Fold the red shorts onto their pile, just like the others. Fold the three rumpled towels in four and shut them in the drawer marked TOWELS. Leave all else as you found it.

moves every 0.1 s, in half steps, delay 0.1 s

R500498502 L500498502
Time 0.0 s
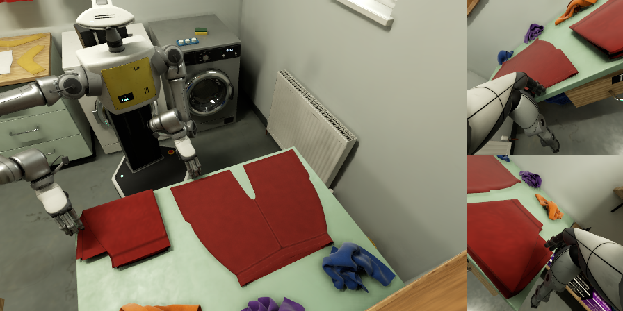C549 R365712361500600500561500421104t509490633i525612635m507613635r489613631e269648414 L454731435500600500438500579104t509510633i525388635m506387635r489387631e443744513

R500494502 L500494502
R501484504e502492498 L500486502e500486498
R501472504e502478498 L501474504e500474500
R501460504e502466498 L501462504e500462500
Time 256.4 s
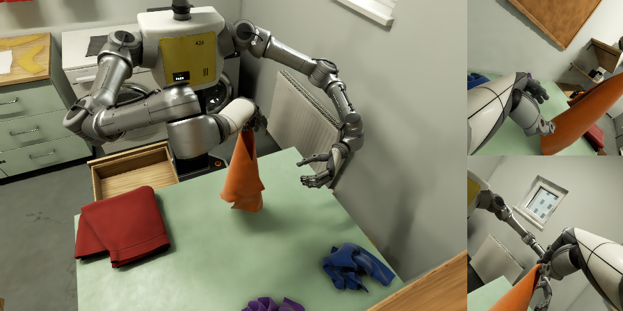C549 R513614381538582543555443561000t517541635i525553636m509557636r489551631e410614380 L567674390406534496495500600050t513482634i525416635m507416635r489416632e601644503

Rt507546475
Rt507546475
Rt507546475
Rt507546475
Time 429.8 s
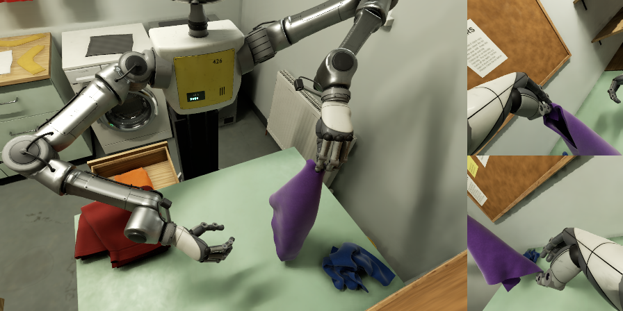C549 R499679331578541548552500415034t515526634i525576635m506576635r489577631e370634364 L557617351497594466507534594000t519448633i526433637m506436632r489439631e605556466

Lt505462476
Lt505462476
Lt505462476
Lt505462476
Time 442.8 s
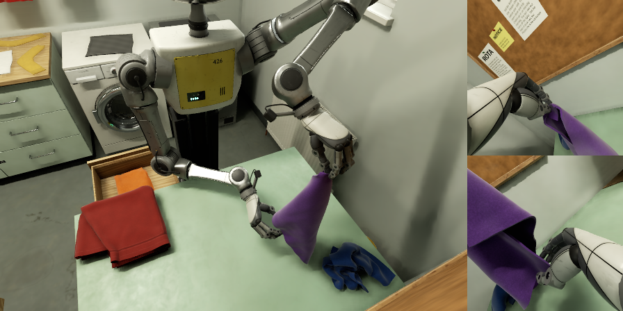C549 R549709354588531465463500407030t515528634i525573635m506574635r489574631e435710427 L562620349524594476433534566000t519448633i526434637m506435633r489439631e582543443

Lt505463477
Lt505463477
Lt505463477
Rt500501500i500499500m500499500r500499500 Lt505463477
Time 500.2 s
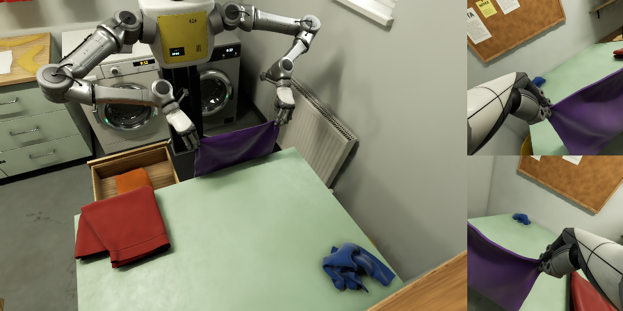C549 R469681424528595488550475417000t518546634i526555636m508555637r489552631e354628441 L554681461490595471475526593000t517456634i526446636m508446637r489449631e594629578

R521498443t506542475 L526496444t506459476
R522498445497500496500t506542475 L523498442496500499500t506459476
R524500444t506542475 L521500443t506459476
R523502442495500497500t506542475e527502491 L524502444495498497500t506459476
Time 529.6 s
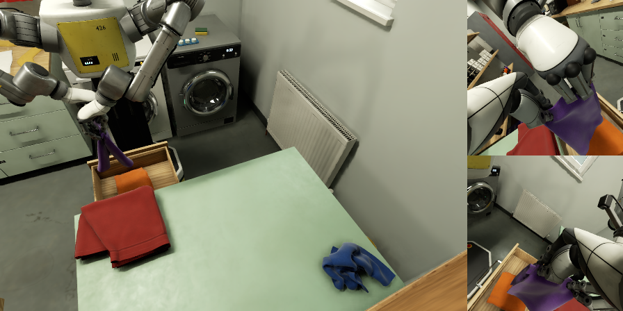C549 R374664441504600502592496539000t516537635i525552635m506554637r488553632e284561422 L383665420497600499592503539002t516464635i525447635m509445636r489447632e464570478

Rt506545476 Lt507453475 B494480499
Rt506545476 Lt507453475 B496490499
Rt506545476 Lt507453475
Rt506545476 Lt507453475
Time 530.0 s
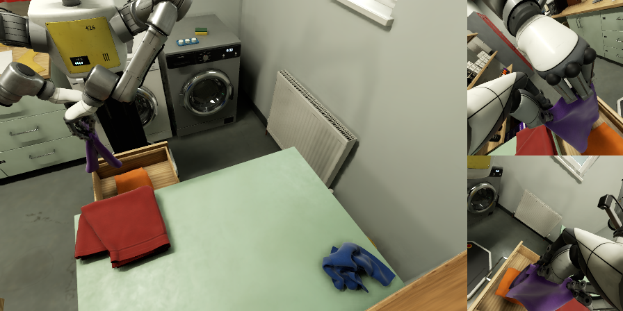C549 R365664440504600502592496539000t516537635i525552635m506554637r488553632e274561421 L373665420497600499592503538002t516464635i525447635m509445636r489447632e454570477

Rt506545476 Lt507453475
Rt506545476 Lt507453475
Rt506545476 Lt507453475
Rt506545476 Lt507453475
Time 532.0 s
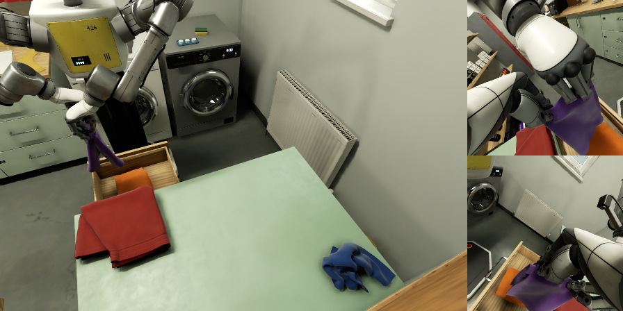C549 R365664441504600502592496539000t516537635i525553635m506554637r488553632e274561421 L374665420497600499592503538002t516464635i525447635m509445636r489447632e454570477

Rt506545476 Lt507453475
Rt506545476 Lt507453475
Rt506545476 Lt507453475
Rt506545476 Lt507453475
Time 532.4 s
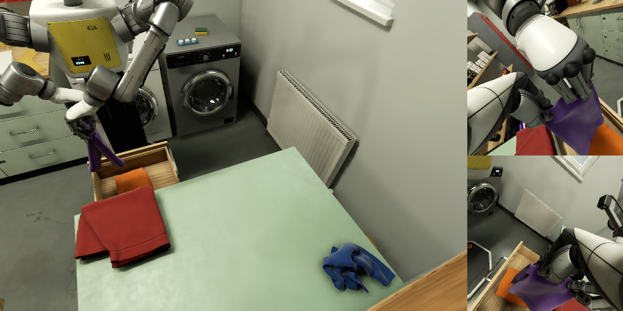C549 R365664441504600502592496539000t516537635i525553635m506554637r488553632e274561421 L374665420497600499592503538002t516464635i525447635m509445636r489447632e454570477

Rt506545476 Lt507453475
Rt506545476 Lt507453475
Rt506545476 Lt507453475
Rt506545476 Lt507453475
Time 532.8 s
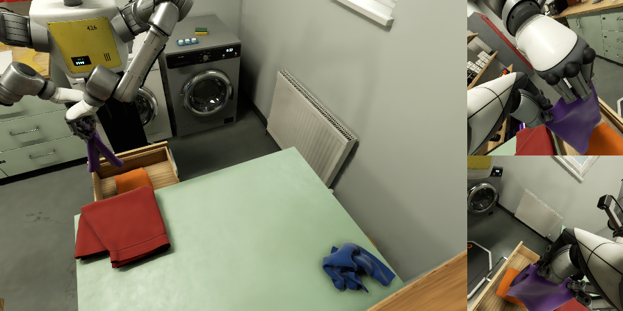C549 R365664441504600502592496539000t516537635i525553635m506554637r488553632e274561421 L374665420497600499592503538002t516464635i525447635m509445636r489447632e454570477

Rt506545476 Lt507453475
Rt506545476 Lt507453475
Rt506545476 Lt507453475
Rt506545476 Lt507453475
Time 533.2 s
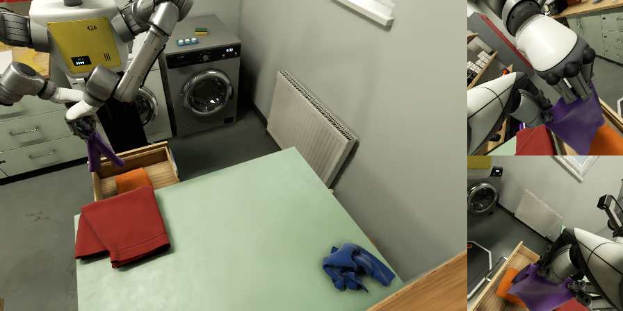C549 R365664441504600502592496539000t516537635i525553635m506554637r488553632e274561421 L374665420497600499592503538002t516464635i525447635m509445636r489447632e454570477

Rt506545476 Lt507453475
Rt506545476 Lt507453475
Rt506545476 Lt507453475
Rt506545476 Lt507453475
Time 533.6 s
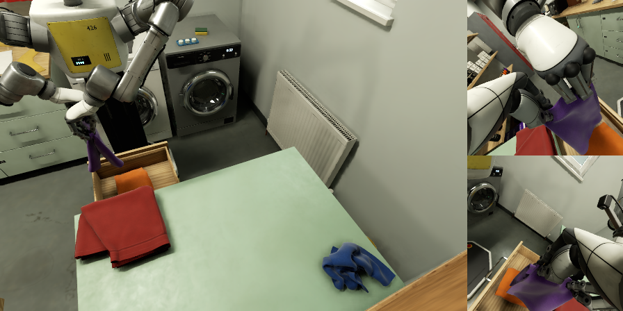C549 R365664441504600502592496539000t516537635i525553635m506554637r488553632e274561421 L374665420497600499592503538002t516464635i525447635m509445636r489447632e454570477

Rt506545476 Lt507453475
Rt506545476 Lt507453475
Rt506545476 Lt507453475
Rt506545476 Lt507453475
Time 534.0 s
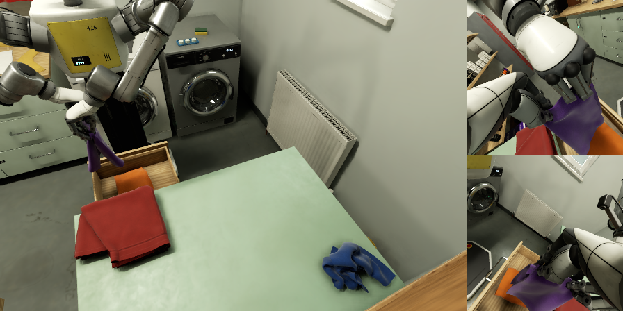C549 R365664441504600502592496539000t516537635i525553635m506554637r488553632e274561421 L374665420497600499592503538002t516464635i525447635m509445636r489447632e454570477

Rt506545476 Lt507453475
Rt506545476 Lt507453475
Rt506545476 Lt507453475
Rt506545476 Lt507453475
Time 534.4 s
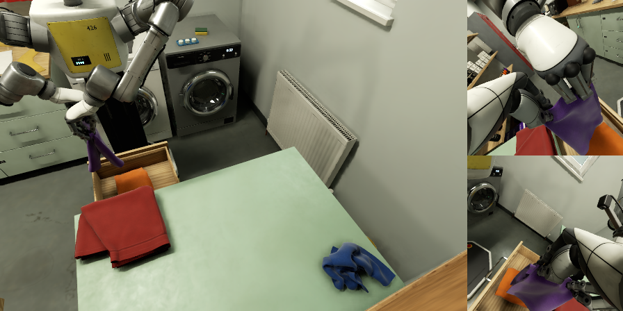C549 R365664441504600502592496539000t516537635i525553635m506554637r488553632e274561421 L374665420497600499592503538002t516464635i525447635m509445636r489447632e454570477

Rt506545476 Lt507453475
Rt506545476 Lt507453475
R491500498t506545476 L493498497t507453475
R480504492t506545476 L480502490t507453475
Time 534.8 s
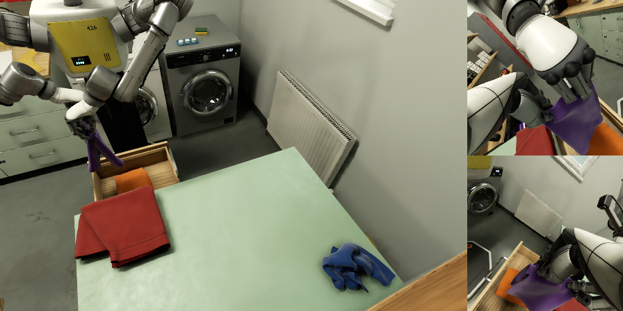C549 R365664441504600502592496539000t516537635i525553635m506554637r488553632e274561421 L374665420497600499592503538002t516464635i525447635m509445636r489447632e454570477

R462508483t506545476 L464506481t507453475
R448514474t506545476 L450512473t507453475
R441520471t506545476 L443518468t507453475
R439524469t506545476e442536503 L439522469t507453475
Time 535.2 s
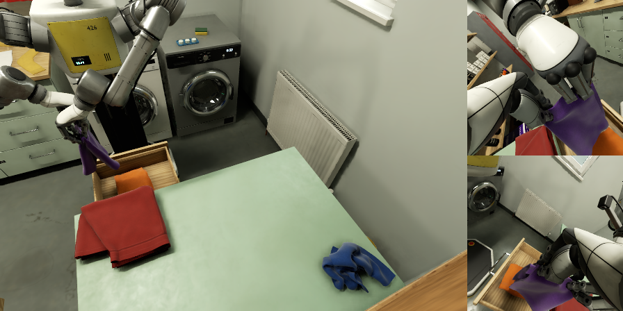C549 R357667436504600502592496539000t516537635i525553635m506554637r488553632e267563423 L365667415497600499592503538002t516464635i525447635m509445636r489447632e448571472

R441528471t506545476e439546502 L443526470t507453475
R444532472t506545476e441550501 L446530472t507453475
R448534475t506545476e447550502 L450532475t507453475
R451536479t506545476e452550503 L453534477t507453475
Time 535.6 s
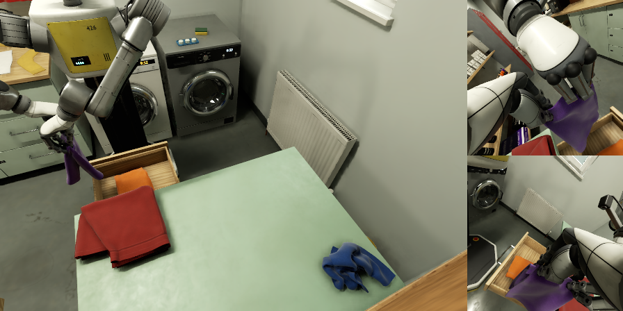C549 R345673430504600501592496539000t516537635i525553635m506554637r488553632e253572424 L353673409497600500592503538002t516464635i525447635m509445636r489447632e437576464

R456538482t506545476e458552502 L457538480t507453475
R460540483498500502500t506545476e464552501 L462540483496500503500t507453475
R465544487499500504500t506545476e473550497 L466544484495500505500t507453475
R467548488498500509500t506545476e482548493 L469548486495500505500t507453475
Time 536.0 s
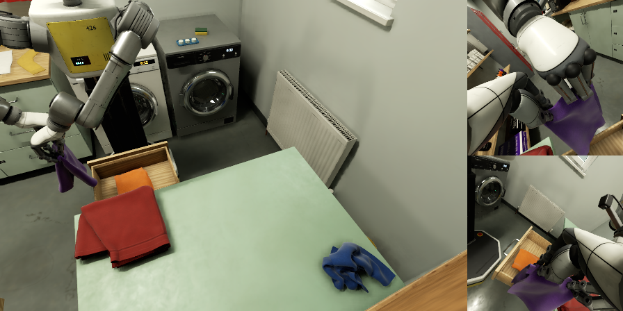C549 R335681425503600501592497539000t516537635i525553635m506554637r488553632e244582425 L344681405496600499592504538002t516464635i525447635m509445636r489447632e429584457

R471554489496500509500t506545476e490546492 L473554487495500507500t507453475
R472560491496502509500t506545476 L475560489496500509500t507453475
R476562494497502507500t506545477 L478562492496500509500t507453475m496516491
R481560496497500507500t506545476 L482560493495498507500t507453475
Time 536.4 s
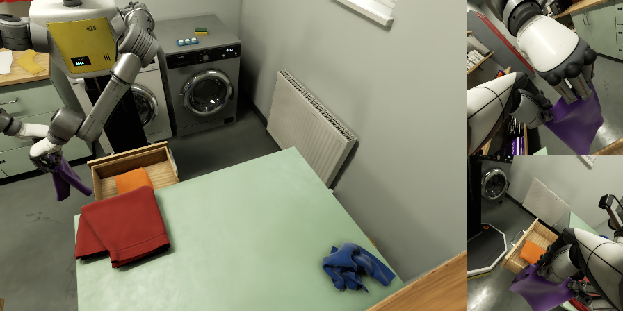C549 R329694423498600499592503538000t516537635i525552635m506554637r488553632e241591424 L337694402491600497592509538002t516464635i525447635m509445637r489447632e427598453

R487552496497500507500t506545476 L487552494495500505500t507453476
R492540500t506545476 L493542497495500505500t507453476
R496524501498500502500t506545476 L498524500t507453476
R499510504498500502500t506545476 Lt507453476
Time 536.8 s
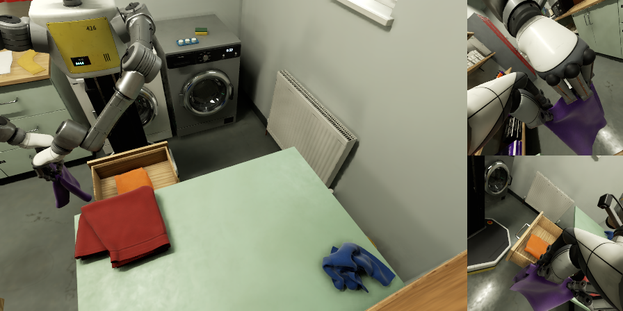C549 R325704421494600498592506539000t516537635i525552635m506554637r488553632e243596421 L334704401487599495591514538002t516464635i525446636m509444637r489447632e426612452

R501500504t506545476 Lt507453476
Rt506545476 L502498502t507453476
Rt506545476 Lt507453475i492526486
Rt506545476 Lt507453475m496517491
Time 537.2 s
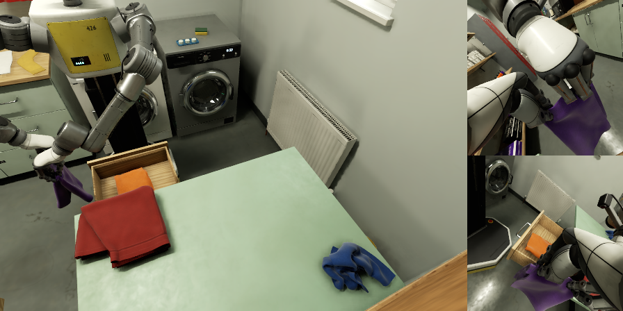C549 R325705421494600497592507539000t516537635i525552635m506554637r488553632e243596421 L334704401487599495591514538002t516463635i525446636m509444637r489447632e427614452

Rt506545476 Lt507453475
Rt506545476 Lt507453475
R510498508t506545476 L511496504t507453475
R521498512498500502500t506545476 L522496510498500502500t507453475
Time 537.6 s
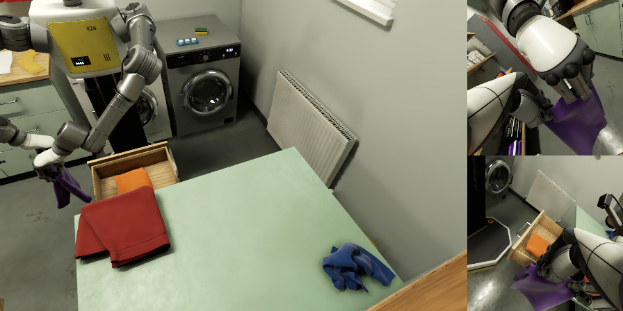C549 R325705421494600497592507539000t516537635i525552635m506554637r488553632e243596421 L334705401487599495591514538002t516463635i526446636m509444637r489447632e427614452

R534498518497500505500t506545476e540498478 L536498515497500505500t507453475
R549498521497500507500t506545476e561494470 L549500519497500507500t507453475
R556500526498502509500t506545476e577486465 L557502521498500509500t507453475
R558502527496502509500t506545476 L560504525496500509500t507453475
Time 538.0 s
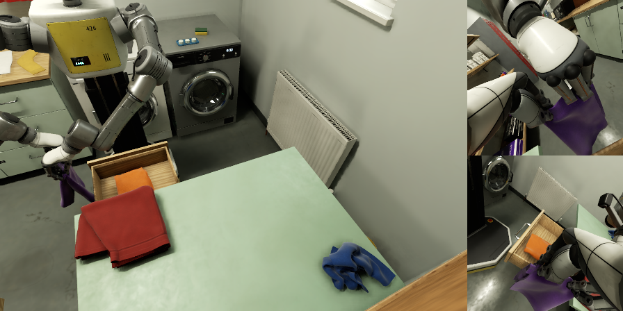C549 R331705424491600496592510539000t516537635i525552635m506554637r488552632e251595416 L340705403485599493591517539002t516463635i526446636m509444637r489447632e435616455

R559504529496500509500t506545476 L560506527496502509500t507453475
R559506529496500509500t506545476 L560508525496502509500t507453475
R557508530496500509500t506545476 L558510525496500509500t507453475
R554510528496500509500t506545476 L556512524496500509500t507453475
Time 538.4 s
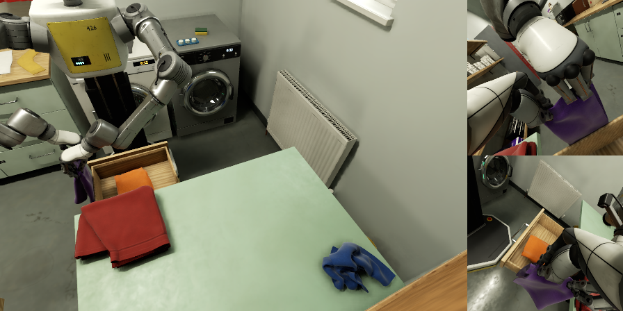C549 R344707429484598493591517538000t516537635i525552635m506554637r488552632e272589410 L353706408477597490589524538002t516463635i526446636m509444637r489447632e449623462

R552512526496500509500t506545476 L556514524496500509500t507453475
R552512525496500509500t506545476 L553514522497500507500t507453475
R550516525495500507500t506545476 L551516521497500507500t507453475
R547520523497500505500t506545476 L549522519497502507500t507453475m496518490
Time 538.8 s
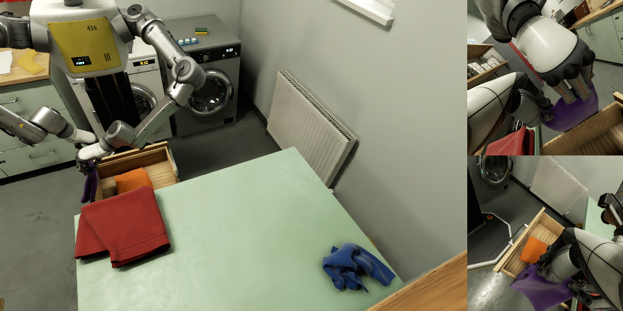C549 R354710433478597491589524538000t516537635i525552635m506554637r488552632e297584409 L363709413472595488588530537002t516463635i526446636m509444638r489447632e461632472

R543528524499500504500t506545476 L547530519497500505500t507453475
R543536522499500504500t506545476 L544536518497500505500t507453475
R541542523497500505500t506545476 L542542518t507453475
R541544521t506545476 L542544518499500504500t507453475
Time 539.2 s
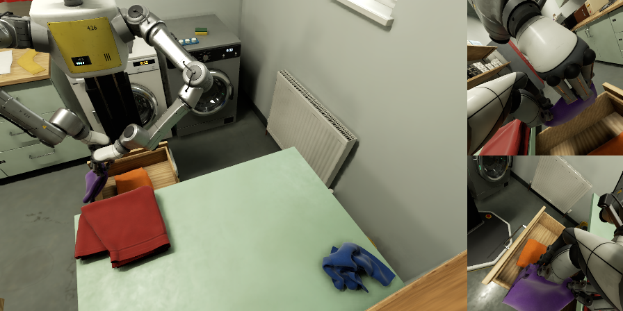C549 R363716437474596490588527538000t516537635i525552635m506554637r488552632e315586410 L372716416468594487587534537002t516463635i526446636m509444638r489447632e469641481

R539544521496502503500t506545476 L542546518497500505500t507453475
R536546519496502503500t506545476 L540548517t507453475
R536546519496500503500t506545476 L538546515498500502500t507453475
R534546520t506545476 L536544515t507454475
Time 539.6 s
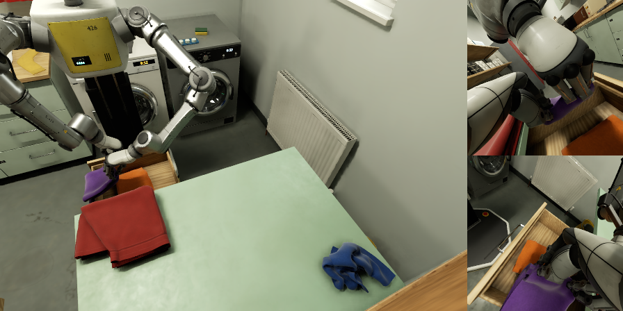C549 R370725440472595489588530537000t516537635i525552635m506554637r488552632e331592413 L379725419466593486586537536002t516463635i526446636m509443638r489447632e472652490

R534546518t506545476 L535546513498500500500t507454475
R532546518t506545476 L533548514t507454475
R532546516t506545476 L533548514t507453475
R532546516t506545476 L533546514t507454475
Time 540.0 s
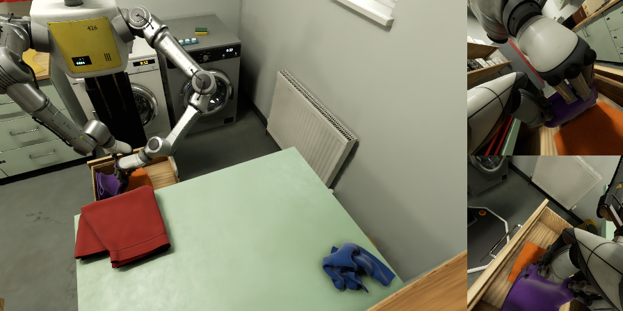C549 R378736443471595488588531537000t516537635i525552635m506554637r488552632e340602416 L387736423465593485585538536002t516463635i526446636m509443638r489447632e473660497

R532546518500500498500t506545476 L533546514500500498500t507454475
R534544518501500494500t506545476 L533544514501500494500t507454475
R534542518502500491500t506545476 L536542515502500491500t507454475
R534540518504500489500t506545476 L538540515504500489500t507454475
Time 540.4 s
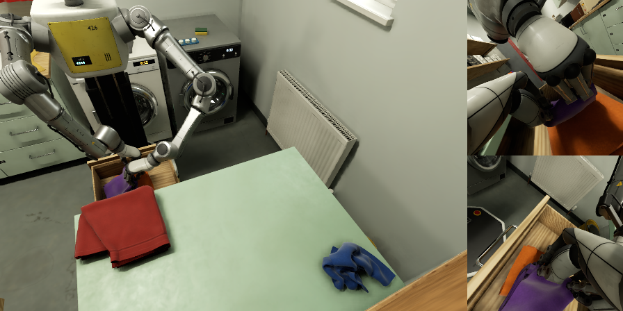C549 R385746446473596489588529537000t516537635i525552635m506554637r488552632e345612418 L394745426467593486586536536002t516463635i526446636m509444638r489447632e472665502

R534538520506502487500t506545476 L538538515506500487500t507453475
R536538519505502485500t506545476 L538536515505500485500t507453475
R536536519505500483500t506545476 L538534515505500485500t507453475
R534534520507500482500t506545476 L538532515507500482500t507453475
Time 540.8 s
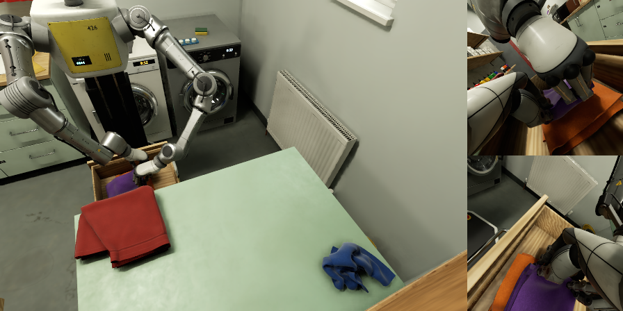C549 R392753449480598492590522538000t516537635i525552635m506554637r488552632e342625417 L400753429474596489588528537002t516463635i526446636m509444638r489447632e473665502

R530526517505500485500t506545477 L531526512507500484500t507453475
R521520512506500487500t506545477 L524520508506502487500t507453475
R512512510502500489500t506545477 L515512505502502491500t507453475
R505504505t506545476 Lt507453475
